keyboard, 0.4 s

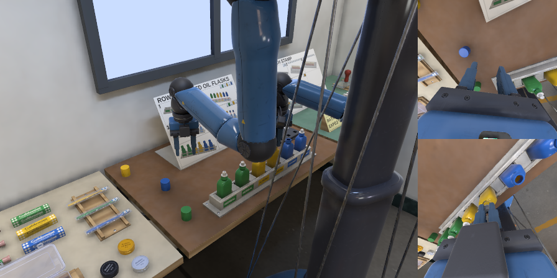R 227 573 980, 0 100 1, 99 0 12, 11. L -94 561 916, 0 100 0, 99 0 13, 45. Base. Camera 710, -1 49 87, 100 2 0

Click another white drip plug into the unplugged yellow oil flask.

R> f7 z10
